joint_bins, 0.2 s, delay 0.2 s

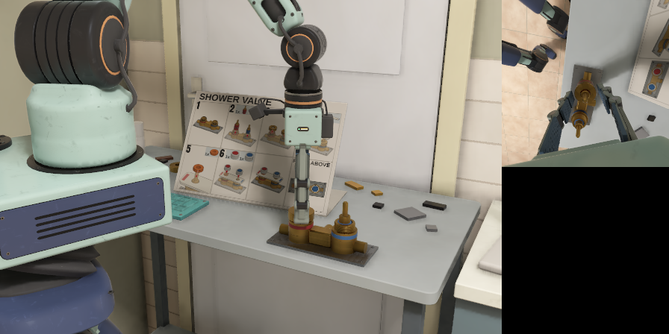R joints -42 44 -49 127 61 37 168, 407 1 73, 0 0 -100, 64 77 0, 56. Torso joints 363. Base. Camera -193 -702 450, 54 78 -31, 82 -57 -1

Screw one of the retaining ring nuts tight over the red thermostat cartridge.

143 120 146 128 111 118 58 103 128 128 128 128
